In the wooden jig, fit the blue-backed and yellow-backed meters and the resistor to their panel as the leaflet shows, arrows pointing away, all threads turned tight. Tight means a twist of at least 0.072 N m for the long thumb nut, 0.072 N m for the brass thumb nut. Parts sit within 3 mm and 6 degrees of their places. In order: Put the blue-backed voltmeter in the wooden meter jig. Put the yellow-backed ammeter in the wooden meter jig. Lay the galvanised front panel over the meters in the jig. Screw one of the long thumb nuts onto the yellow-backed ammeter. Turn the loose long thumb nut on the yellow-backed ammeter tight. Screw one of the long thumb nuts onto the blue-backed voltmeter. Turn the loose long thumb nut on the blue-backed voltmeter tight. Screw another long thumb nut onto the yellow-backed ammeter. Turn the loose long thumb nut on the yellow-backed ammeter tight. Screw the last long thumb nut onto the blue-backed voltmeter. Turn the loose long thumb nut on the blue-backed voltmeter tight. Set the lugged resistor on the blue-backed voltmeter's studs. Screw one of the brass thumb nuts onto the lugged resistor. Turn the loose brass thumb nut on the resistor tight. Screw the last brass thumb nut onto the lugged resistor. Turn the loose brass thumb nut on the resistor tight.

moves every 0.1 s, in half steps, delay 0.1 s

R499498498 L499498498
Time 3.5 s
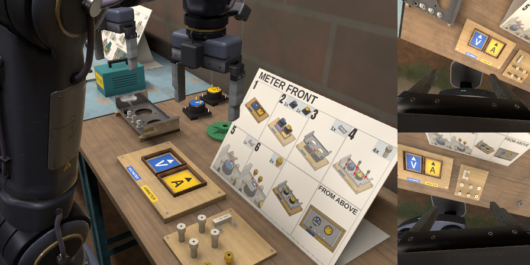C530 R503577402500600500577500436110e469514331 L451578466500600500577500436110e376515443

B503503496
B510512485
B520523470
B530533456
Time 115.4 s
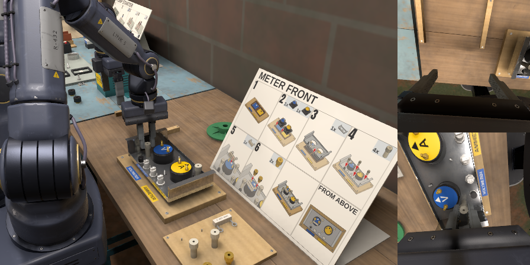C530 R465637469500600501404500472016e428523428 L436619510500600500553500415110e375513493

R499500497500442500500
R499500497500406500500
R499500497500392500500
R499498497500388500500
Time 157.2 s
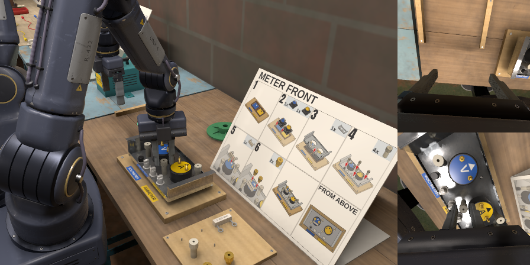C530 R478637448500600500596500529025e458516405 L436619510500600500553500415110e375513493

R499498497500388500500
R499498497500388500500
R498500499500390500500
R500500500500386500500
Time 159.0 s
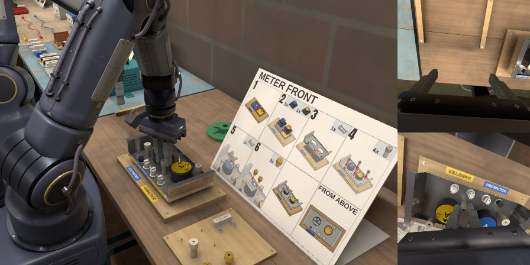C530 R478637448500600500417500556016e477521394 L436619510500600500553500415110e375513493

R499500497500614500500
R499500497500616500500
R499500497500616500500
R499502497500614500500
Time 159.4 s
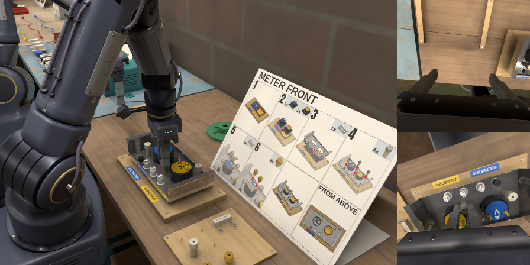C530 R478637448500600500475500597016e471519397 L436619510500600500553500415110e375513493

R499502497500616500500e464490524
R499502497498616499500
R499500497498614499500
R499500497499614497500
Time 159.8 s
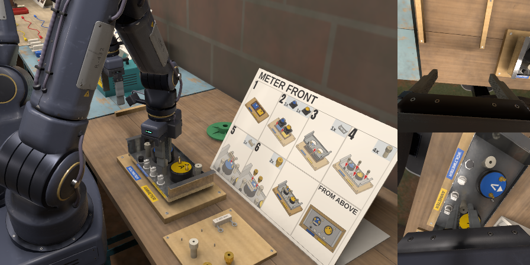C530 R478637448500600500554500584016e465517401 L436619510500600500553500415110e375513493

R499500497501616498500
R499500497500614500500
R499500497500614500500
R499500497498614499500e458500529
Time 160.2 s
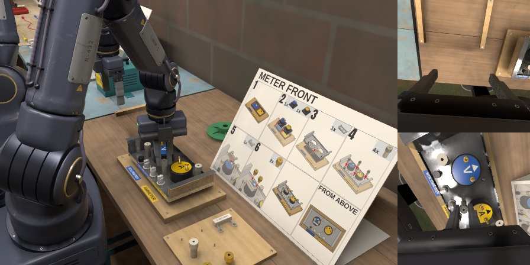C530 R478637448500600500599500517016e458516405 L436619510500600500553500415110e375513493

R499500497498616499500
R499500497500616500500
R499500497500616500500
R499500497500616500500e452506535
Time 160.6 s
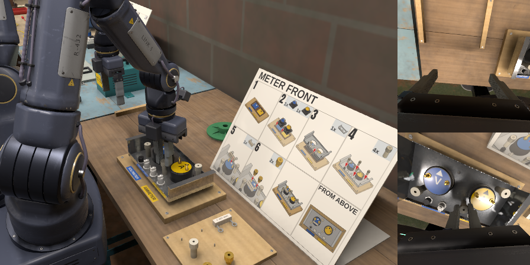C530 R478637448500600500580500440016e450516411 L436619510500600500553500415110e375513493

R498500496498614499500
R497500498498614499500
R498500499498616499500
R499500497500614500500
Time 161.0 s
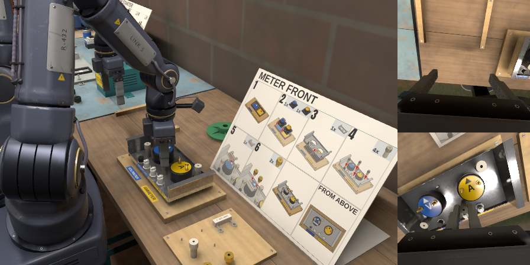C530 R478637448500600500510500401016e440517417 L436619510500600500553500415110e375513493

R499500497501614498500
R498500499498614499500
R498500499498616499500
R498500499498616499500e447532541
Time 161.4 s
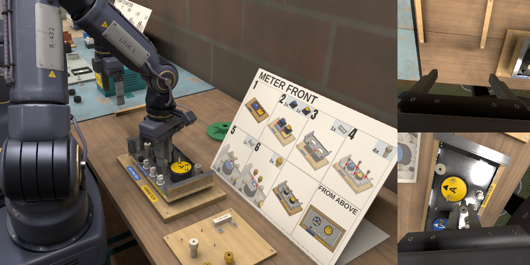C530 R478637448500600500434500425016e431521424 L436619510500600500553500415110e375513493

R499500497500616500500
R499500497500606500510
R499500497500560500508
R499500497498500499500
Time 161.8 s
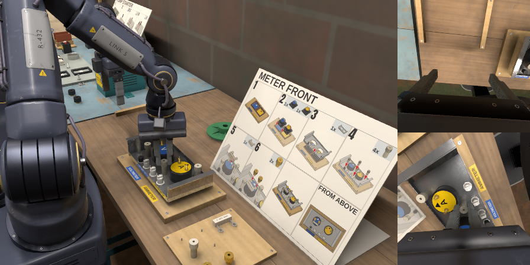C530 R478637448500600500400500495016e422527431 L436619510500600500553500415110e375513493

R499500497500444500500e518488488
R499500497500406500500
R499498497500388500500
R499498497500386500500
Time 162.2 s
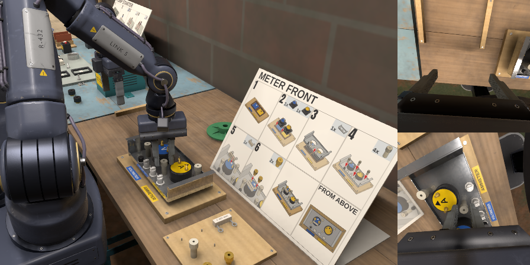C530 R478637448500600500405500469024e424525430 L436619510500600500553500415110e375513493

R500498500502390501500
R498500499502388501500
R499498497500388500500
R499498497500388500500
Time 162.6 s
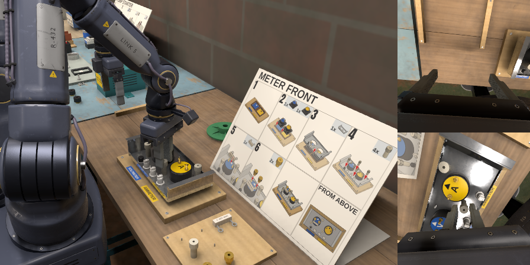C530 R478637448500600500457500410024e434519422 L436619510500600500553500415110e375513493

R499498497500386500500e542488471
R499500497500388500500
R499500497500388500500
R499498497500388500500
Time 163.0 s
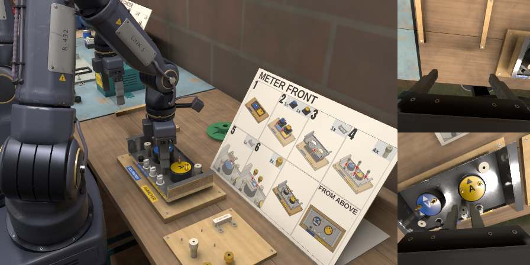C530 R478637448500600500535500406024e443516415 L436619510500600500553500415110e375513493

R499498497500388500500
R498498499499388502500
R500500500499390502500e536502479
R501500498502388501500
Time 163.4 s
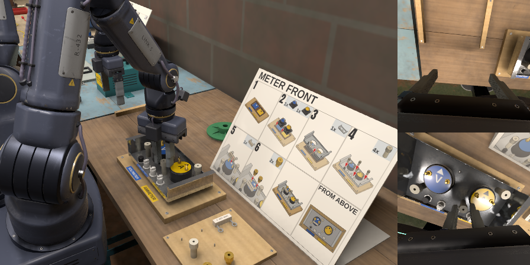C530 R478637448500600499592500461024e452515409 L436619510500600500553500415110e375513493

R499500497502386501500
R499498497500386500500
R498498499500386500500
R498498499500388500500e530504484
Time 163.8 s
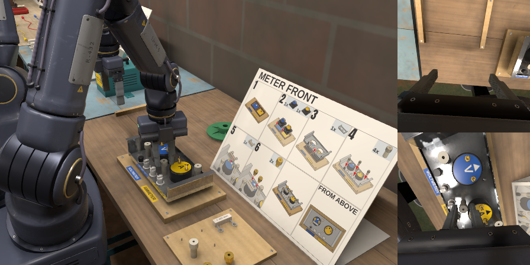C530 R478637448500600500592500539024e460516404 L436619510500600500553500415110e375513493

R498500499500388500500
R498500499500390500500
R499500497502388501500
R499498497502388501500
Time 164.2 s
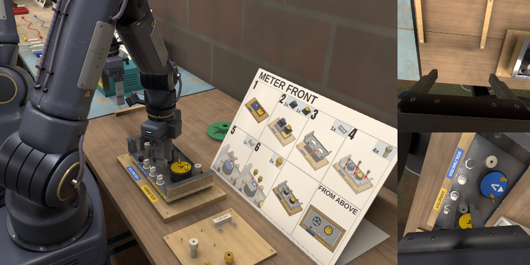C530 R478637448500600500536500593024e467517401 L436619510500600500553500415110e375513493

R499498497500388500500
R498498499500388500500e525510488
R498500499500390500500
R498500499500394500476
